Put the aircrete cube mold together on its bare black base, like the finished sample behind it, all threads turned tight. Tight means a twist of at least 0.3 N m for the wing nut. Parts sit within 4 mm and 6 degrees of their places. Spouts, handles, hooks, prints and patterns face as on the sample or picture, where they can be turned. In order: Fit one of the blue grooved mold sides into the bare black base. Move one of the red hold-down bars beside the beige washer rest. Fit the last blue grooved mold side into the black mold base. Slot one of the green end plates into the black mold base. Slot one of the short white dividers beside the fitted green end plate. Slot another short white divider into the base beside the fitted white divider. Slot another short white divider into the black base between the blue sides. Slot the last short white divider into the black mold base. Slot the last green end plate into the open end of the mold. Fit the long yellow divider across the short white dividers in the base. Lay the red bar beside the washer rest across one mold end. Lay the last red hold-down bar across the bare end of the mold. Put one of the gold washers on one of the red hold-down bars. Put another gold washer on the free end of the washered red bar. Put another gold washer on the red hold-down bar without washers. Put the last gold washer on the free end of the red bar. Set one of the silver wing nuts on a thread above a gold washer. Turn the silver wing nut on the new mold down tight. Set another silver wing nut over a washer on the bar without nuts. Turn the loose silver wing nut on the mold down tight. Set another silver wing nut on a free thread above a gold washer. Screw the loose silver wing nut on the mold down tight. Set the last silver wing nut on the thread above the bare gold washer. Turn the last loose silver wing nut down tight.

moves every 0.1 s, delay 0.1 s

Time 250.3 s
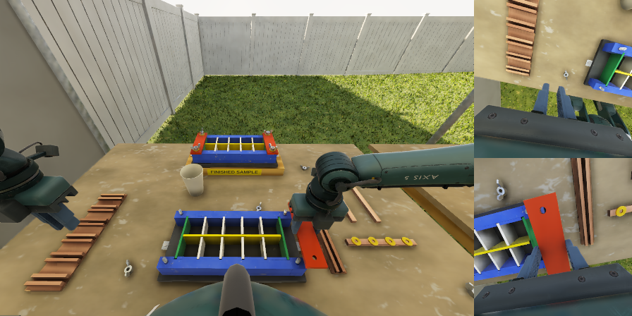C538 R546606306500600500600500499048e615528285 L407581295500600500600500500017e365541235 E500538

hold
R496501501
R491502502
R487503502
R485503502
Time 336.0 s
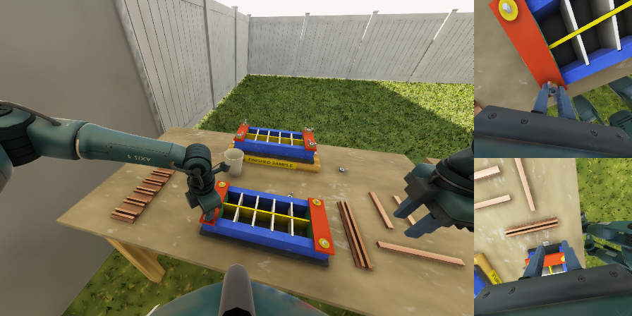C538 R592582296500600500476500403034e635540236 L477610320500600500555500417017e409529302 E500538

L500500500499505500500
hold
hold
L500500500500510500500
L500500500500522500500
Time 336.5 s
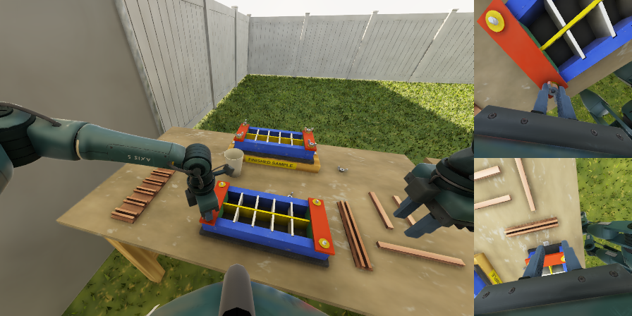C538 R592582296500600500476500403034e635540236 L477610320500600500543500410017e409529302 E500538

L500500500499534500500
L500499500499541500500
L500499500499544500500e500499500
L500499500499544500500
L500499500499538500500
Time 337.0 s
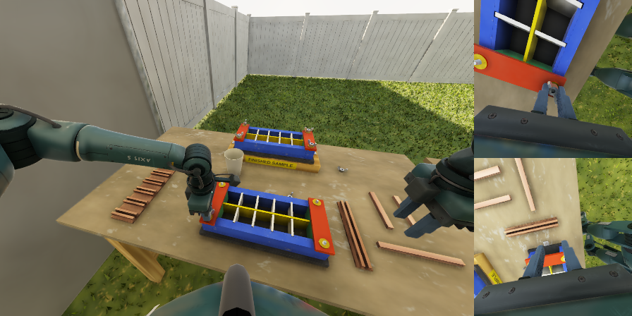C538 R592582296500600500476500403034e635540236 L477610320500600500483501401017e409530302 E500538

L500499500499528500500
L500499500500515500500
hold
hold
hold
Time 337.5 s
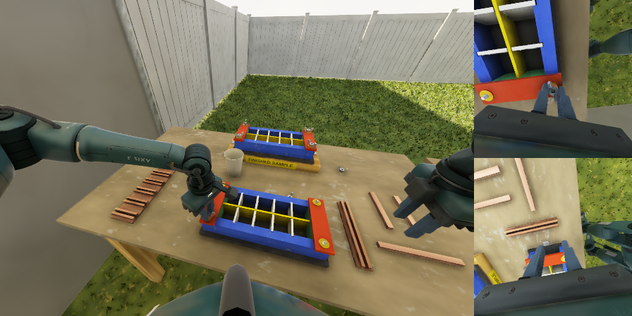C538 R592582296500600500476500403034e635540236 L477610320500600500444501417017e408530302 E500538

hold
hold
L500498500
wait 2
L500498500500511500500
L500498500500522500500
R500500500 L500498500500533500500e501497500
L500498500500541500500
L500498500500545500500
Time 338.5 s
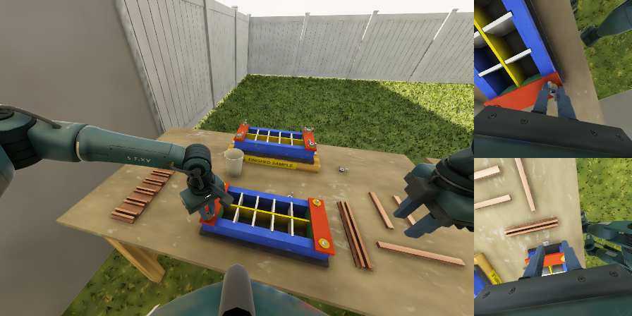C538 R592582296500600500476500403034e635541236 L477610320500600500418501443017e408530302 E500538

L500498500500544500500
L500498500500537500500
L500498500500528500500
L500498500500516500500
hold
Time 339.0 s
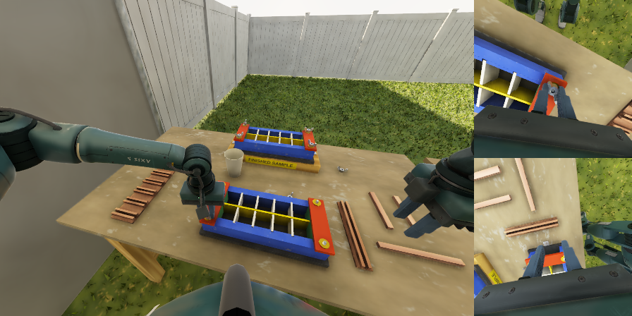C538 R592582297500600500476500403034e635540236 L477610320500600500400500506017e408531302 E500538

hold
hold
L500498500500510500500
L500498500500522500500e501497500
L500498500500533500500
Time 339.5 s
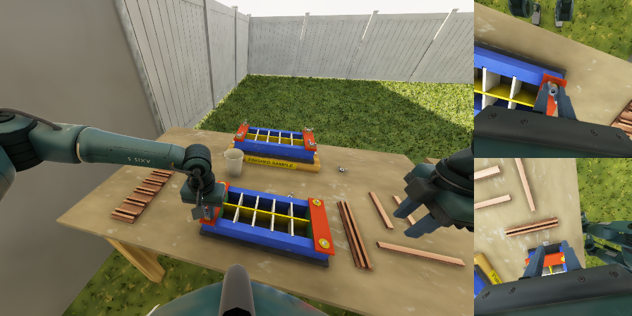C538 R592582297500600500476500403034e635540236 L477610320500600500402500518017e408531302 E500538

L500498500500541500500
L500498500499544500500
L500498500499544500500
L500498500500537500500e501498500
L500498500500528500500
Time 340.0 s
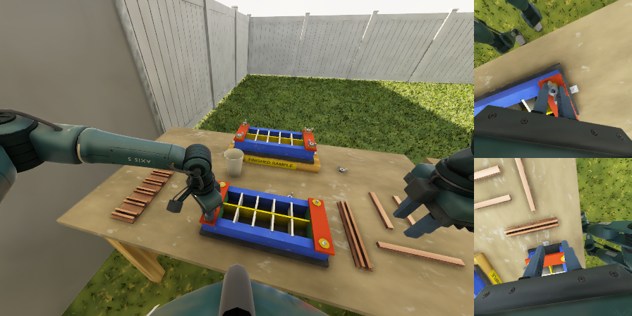C538 R592582297500600500476500403034e635540236 L477610320500600500440500580017e408532302 E500538

L500498500500516500500
L500498500500507500500
hold
hold
R498501504500503500497 L500498500500501500513
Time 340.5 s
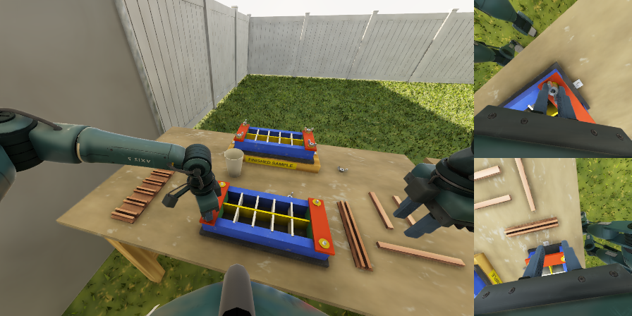C538 R592582297500600500476500403034e635540236 L477610320500600500456500590017e408531302 E500538

R494503509500508500497 L500497500
R489506516500516500500 L500493500
R484509523500522500500 L499488499
R480510529500527500500 L498478499
R478511533500531500500e490486542 L494472498499497500500
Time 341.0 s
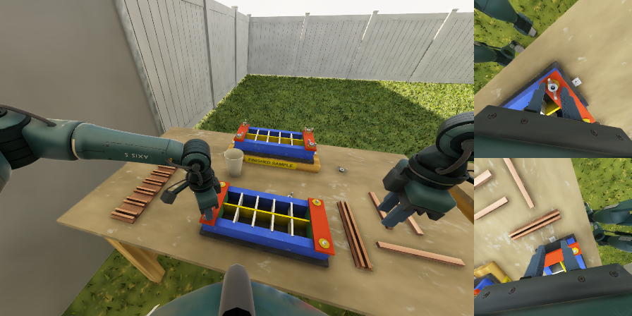C538 R587585305500600500452500412031e634538245 L477606320500600500456500590030e408530302 E500538

R477512534500532500500e488487542 L481477493499491500500
R477511534501532500500e487489538 L468486489500485500500
R476512534501532501500 L461490486500482500500
R477511534501532501500 L460490486500481500500e464495470
R478512534500532500500 L460490486500481501500e466496468
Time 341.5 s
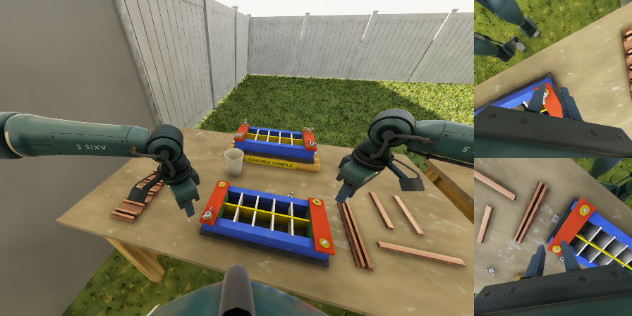C538 R574591323500600500411500454031e627532267 L463595315501600500437500578030e395525293 E500538

R477512534500533500500 L460490486499481501500e468499466
R477512534500532500500 L461490486499481500500
R477512534501532500500 L461490486500481500500
R477514534501532500500 L461490486500482501500
R478518533501531500500 L461490487499482501500
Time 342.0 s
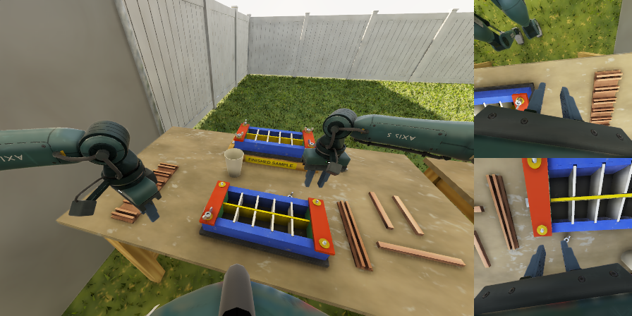C538 R562598341500600500401500513031e614531286 L442590308500600501414500551030e378526273 E500538

R482529528500526500500 L461490487499481500500
R487539520501519501500 L460490487500481500500
R493543510501510501500 L461490486500482501500
R498540504e493516507 L462490487500482501500
R500529501e495509504 L464490488500483501500
